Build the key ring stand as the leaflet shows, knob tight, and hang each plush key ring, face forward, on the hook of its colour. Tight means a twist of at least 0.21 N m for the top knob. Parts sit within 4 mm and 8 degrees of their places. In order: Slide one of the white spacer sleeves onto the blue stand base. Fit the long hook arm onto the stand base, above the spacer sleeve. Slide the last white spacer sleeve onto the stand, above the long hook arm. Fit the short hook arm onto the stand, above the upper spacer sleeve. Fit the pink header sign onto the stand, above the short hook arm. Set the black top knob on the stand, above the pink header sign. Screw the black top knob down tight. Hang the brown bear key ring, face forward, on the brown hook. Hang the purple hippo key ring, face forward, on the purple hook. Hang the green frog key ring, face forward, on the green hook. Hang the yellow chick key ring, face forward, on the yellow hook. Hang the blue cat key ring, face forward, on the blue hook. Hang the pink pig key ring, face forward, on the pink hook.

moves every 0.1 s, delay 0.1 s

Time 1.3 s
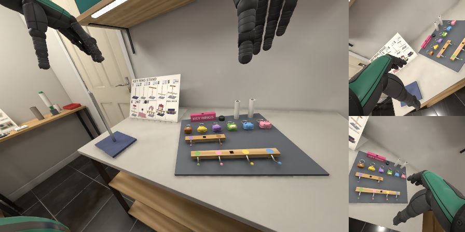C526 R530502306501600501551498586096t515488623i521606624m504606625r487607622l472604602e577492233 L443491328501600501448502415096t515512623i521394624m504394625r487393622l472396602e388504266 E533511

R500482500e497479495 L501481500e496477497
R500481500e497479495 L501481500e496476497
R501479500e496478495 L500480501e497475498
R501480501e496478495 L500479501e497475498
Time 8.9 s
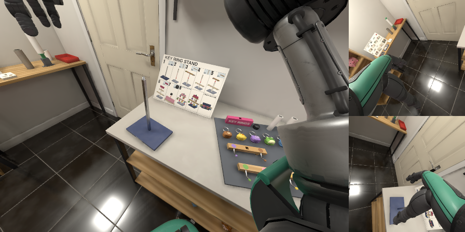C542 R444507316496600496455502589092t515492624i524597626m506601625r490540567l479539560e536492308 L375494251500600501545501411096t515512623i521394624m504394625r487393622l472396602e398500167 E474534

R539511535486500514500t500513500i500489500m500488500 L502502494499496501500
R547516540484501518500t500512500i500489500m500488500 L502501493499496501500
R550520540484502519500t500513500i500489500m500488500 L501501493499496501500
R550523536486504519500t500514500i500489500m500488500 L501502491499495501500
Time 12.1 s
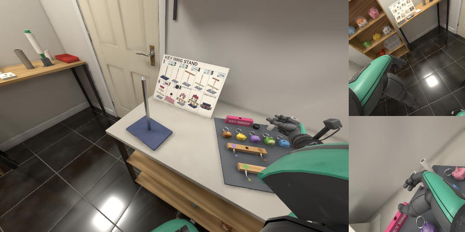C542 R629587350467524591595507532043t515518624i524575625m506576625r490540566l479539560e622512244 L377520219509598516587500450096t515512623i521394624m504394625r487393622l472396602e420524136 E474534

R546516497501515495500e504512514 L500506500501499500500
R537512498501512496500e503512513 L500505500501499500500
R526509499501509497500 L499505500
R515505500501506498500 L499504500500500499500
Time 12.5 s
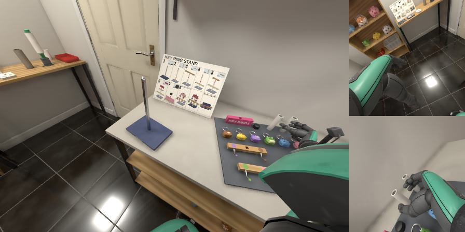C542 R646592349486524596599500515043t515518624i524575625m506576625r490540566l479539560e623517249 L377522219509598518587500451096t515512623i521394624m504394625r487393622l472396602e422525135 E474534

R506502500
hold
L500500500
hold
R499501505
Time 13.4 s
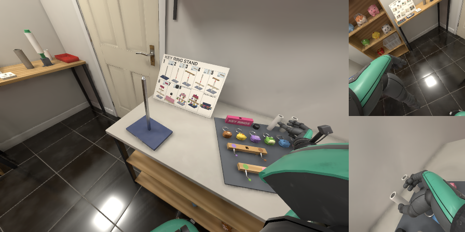C542 R646595356488524596599500512043t515518624i524575625m506576625r490540566l479539560e624521256 L377523219510598518587500451096t515512623i521394624m504394625r487393622l472396602e422525135 E474534

R497504519
R498503513
hold
hold
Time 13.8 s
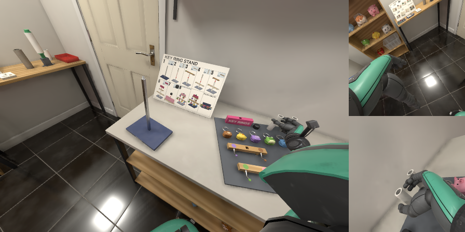C542 R645597362488524596599500512043t515518624i524575625m506576625r490540566l479539560e624523261 L377523219510598518587500451096t515512623i521394624m504394625r487393622l472396602e422525135 E474534

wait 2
Rt500502500i500498500m500498500
Rt500505500i500495500m500495500
Rt500505500i500495500
Rt500505500i500495500m500495500
Rt500504500i500495500m500495500
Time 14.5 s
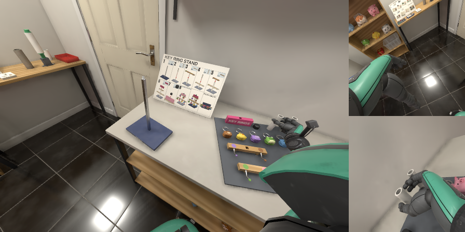C542 R645597362488524596599500512035t515521624i524571625m506572625r490540566l479539560e624523261 L377523219510598518587500451096t515512623i521394624m504394625r487393622l472396602e422525135 E474534

Rt500504500i500495500m500495500
Rt500504500i500495500m500495500
Rt500504500i500495500m500495500
Rt500504500i500495500m500495500
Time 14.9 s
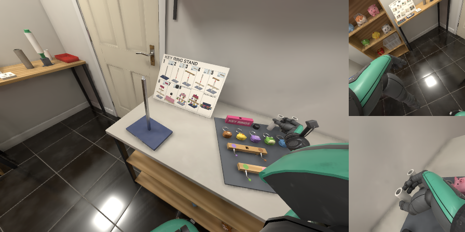C542 R645597362488524596599500512024t515526624i524565626m506565625r490540566l479539560e624523261 L377523219510598518587500451096t515512623i521394624m504394625r487393622l472396602e422525135 E474534

Rt500499500i500494500m500495500
Rt500504499i499498499m500499499
Rt501511497i499496498m500497498r500500498l500500498
Rt502519495i499495498m500496497r500500497
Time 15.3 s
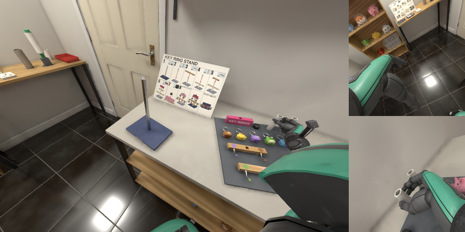C542 R645597362488524596599500512022t515526625i524562626m506563625r490540566l479539560e624523261 L377523219510598518587500451096t515512623i521394624m504394625r487393622l472396602e422525135 E474534

Ri499493498m500494497l501500497
R500498500t501516496i499492498m500493497r500500497l501501497
R500489500m500492497r500500497e501497490
R499478500l500500498
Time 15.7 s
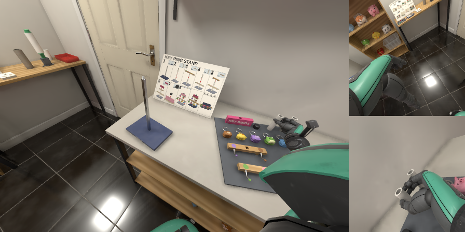C542 R645596362488524596599500512019t515529624i524563626m506563625r490540563l479539557e624523260 L377523219510598518587500451096t515512623i521394624m504394625r487393622l472396602e422525135 E474534

R491471503500497502500r500500497l500500498
R481469505501494504500
R468469510503490505500r500501497l500501498
R458471513504486507500e499495485
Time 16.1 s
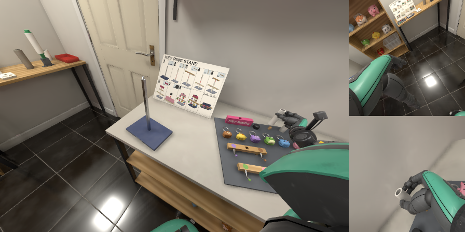C542 R639584364482522596598503518019t515529624i524563626m507563625r491540559l479540554e623517252 L377523219510598518587500451096t515512623i521394624m504394625r487393622l472396602e422525135 E474534

R452472515504484508500e500499487
R451471515504484509500r499501498l500501498e500501490
R451471514504484509500
R451472514504483508500
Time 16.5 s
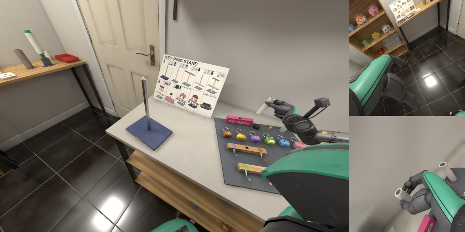C542 R618571370458514590591513540019t515529624i524563626m507563625r490541557l478541552e623517248 L377523219510598518587500451096t515512623i521394624m504394625r487393622l472396602e422525135 E474534

R451471514504483508500t502515495r500502499
R451472512503484508500
R450471510502484507500
R449471508501483506500e502509504
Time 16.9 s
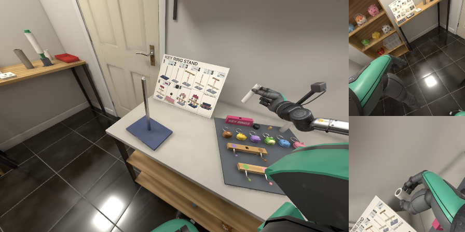C542 R595558375437503578576521561019t515529624i524563626m507563625r490543556l478541551e624518248 L377523219510598518587500451096t515512623i521394624m504394625r487393622l472396602e422525135 E474534

R450470506501482505500
R450470504500482505500
R450470501499482504500
R450470500498482503500
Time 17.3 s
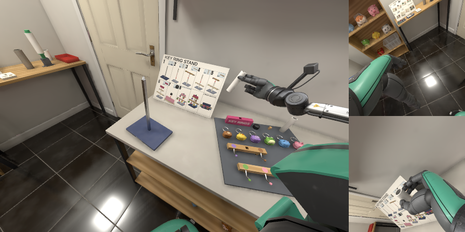C542 R573545376419497558556526579019t515529624i524563626m507563625r490543556l478541551e624522252 L377523219510598518587500451096t515512623i521394624m504394625r487393622l472396602e422525135 E474534

R449469498498482503500
R449469496497482502500
R449470495497482501500
R449472493498482500500
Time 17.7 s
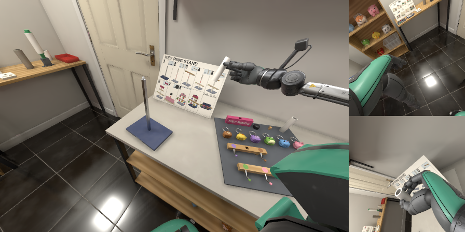C542 R553534374407496538535531589019t515529624i524563626m507563625r490543556l478541551e624521257 L377523219510598518587500451096t515512623i521394624m504394625r487393622l472396602e422525135 E474534

R447474491499483499500
R446476490501484498500
R445480489503485496500
R443482487504485495500
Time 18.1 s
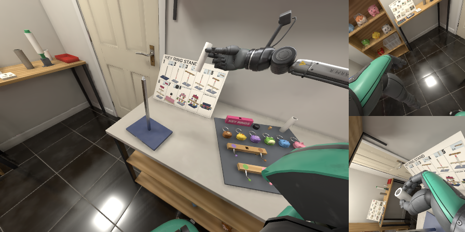C542 R527521368401499510509531595019t515529624i524563626m507563625r490543556l478541551e620521273 L377523219510598518587500451096t515512623i521394624m504394625r487393622l472396602e422525135 E474534

R442486485506486494500
R442490483509488494500
R444493483511491493500
R446494483513493492500
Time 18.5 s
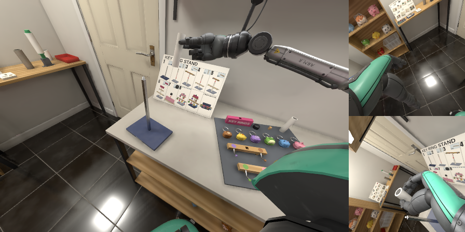C542 R502517361401508491493521597019t515529624i524563626m507563625r490543556l478541551e612536291 L377523219510598518587500451096t515512623i521394624m504394625r487393622l472396602e422525135 E474534

R451497483513494493500
R457500483512495493500
R468501486510496495500t503515496i498491497
R478500490507497497500
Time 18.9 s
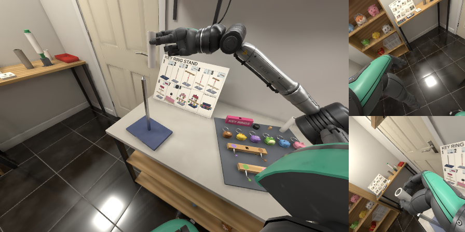C542 R482516353403521485486505599019t515529624i524563626m507563625r490543556l478541551e598549305 L377523219510598518587500451096t515512623i521394624m504394625r487393622l472396602e422525135 E474534

R489500495504499498500
hold
hold
hold
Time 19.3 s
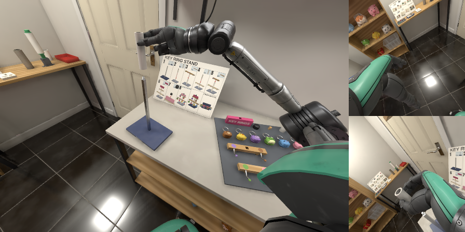C542 R478517351404524485485500599019t516528624i523563625m507562625r490543556l478541551e596550306 L377523219510598518587500451096t515512623i521394624m504394625r487393622l472396602e422525135 E474534

R500500500
R499502500
R498507499501500501500
R498511498501500502500
R498513498501500502500
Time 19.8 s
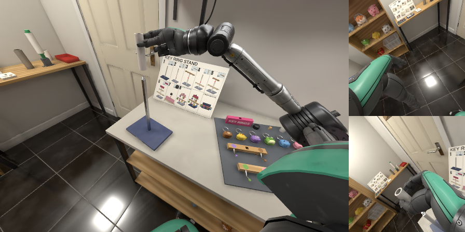C542 R477519351404523485485499599019t516528624i523563625m507562625r490543556l478541551e597551305 L377523219510598518587500451096t515512623i521394624m504394625r487393622l472396602e422525135 E474534

R499512499501500501500t500516496i499492497m499494498
R500510499
R500508499
R500508500
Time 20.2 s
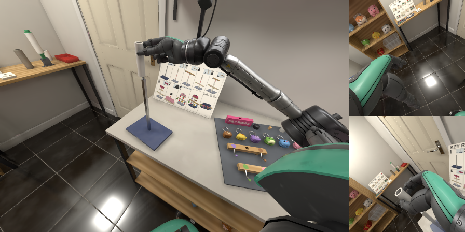C542 R477524351404522485485498599019t515529624i523563625m506563625r490543556l478541551e598552304 L377523219510598518587500451096t515512623i521394624m504394625r487393622l472396602e422525135 E474534

R500508500
R500508500
R500508500
R500510500
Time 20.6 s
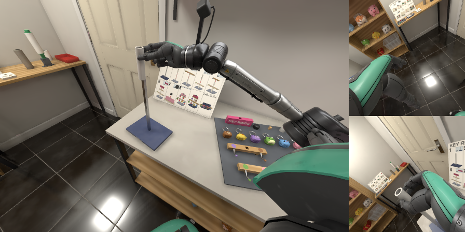C542 R477526351403522486485497599019t516529624i524563625m506563625r490543556l478541551e599552303 L377523219510598518587500451096t515512623i521394624m504394625r487393622l472396602e422525135 E474534

R500511501
R499509501t497514496
R499507501
hold
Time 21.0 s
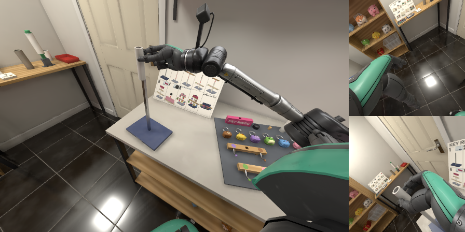C542 R477528351403521486485497599019t519530624i524564625m506563625r490543556l478541551e599553303 L377523219510598518587500451096t515512623i521394624m504394625r487393622l472396602e422525135 E474534

Rt495514496
R499504501499500498500
R499502501498500497500t494514496
R499499501498500497500
R499497501498500496500
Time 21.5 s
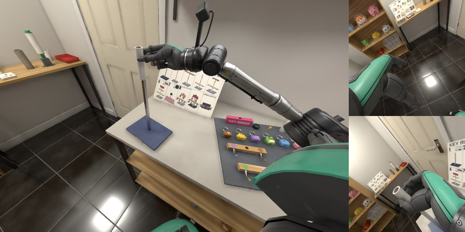C542 R477528351404523485485498599019t518530624i524564625m506563625r490543556l478541551e599552303 L377523219510598518587500451096t515512623i521394624m504394625r487393622l472396602e422525135 E474534

R500496501498500497500
R502498500499500498500
R502501500
R501504500
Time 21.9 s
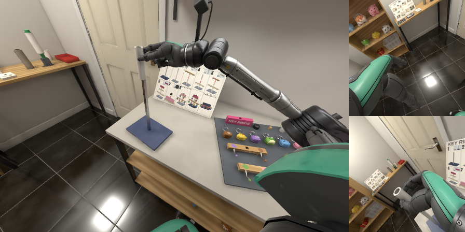C542 R477527351405526485485501599019t515529624i523563625m506563625r490543556l478541551e598551304 L377523219510598518587500451096t515512623i521394624m504394625r487393622l472396602e422525135 E474534

R500507500
R500510500
R500511500
R499509501
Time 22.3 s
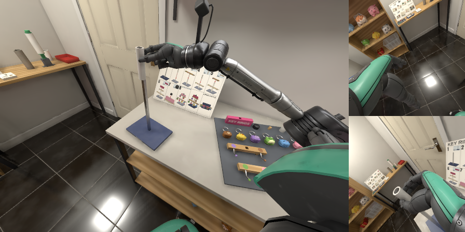C542 R477528351405526485485500599019t516529624i524563625m506563625r490543556l478541551e599551303 L377523219510598518587500451096t515512623i521394624m504394625r487393622l472396602e422525135 E474534

hold
hold
hold
R498512501497500496500
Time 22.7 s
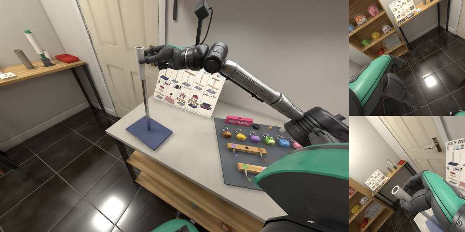C542 R477529351405526485485500599019t516529624i524563625m506563625r490543556l478541551e599551303 L377523219510598518587500451096t515512623i521394624m504394625r487393622l472396602e422525135 E474534

R496519502495500493500
R496529502
R498533501t503506498i500496500m500496499
R500537500500500499500
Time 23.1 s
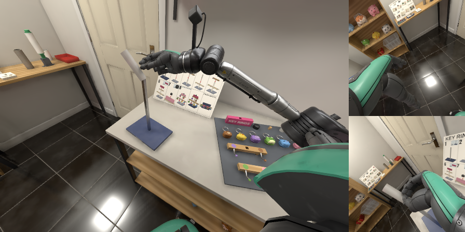C542 R476537351406530484485505599000t516542621i522555623m506557623r490543556l478541551e599553302 L377523219510598518587500451096t515512623i521394624m504394625r487393622l472396602e422525135 E474534

R496544499t497497501i500501501m500499500r500500501
R490550500t493494503i500502501m500501502r500499502l500499502
R487548501t494495502i500500501r500499503l501499503
R491544501i500499500m500501501r500499503
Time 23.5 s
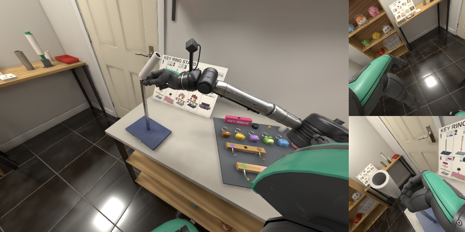C542 R477553351406531484485505599007t519535623i523558625m506556624r490543557l478541552e600556300 L377523219510598518587500451096t515512623i521394624m504394625r487393622l472396602e421525135 E474534

R493544500t496505499r500499503l501500502
R495543501t497509498m500498499
R499541501t498509498i500498499m500496498
R501539502500500500500t499508498m500496498r500500499
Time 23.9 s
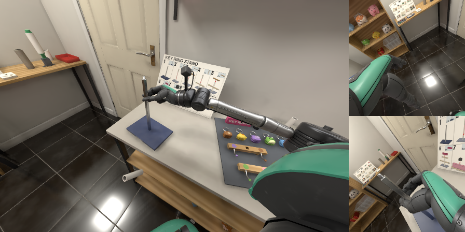C542 R475570351407532484485505599008t518534624i523556624m506558624r490541560l479541554e601563297 L377523219510598518587500451096t515512623i521394624m504394625r487393622l472396602e422525135 E474534

R501540502t499509498i500498500l500500499
R501540502t498509497i500498499m500496498r500501498
R501539503t498510497i499497499m500495498l500501498
R502533503t498510497i499497499m500493498r499501498
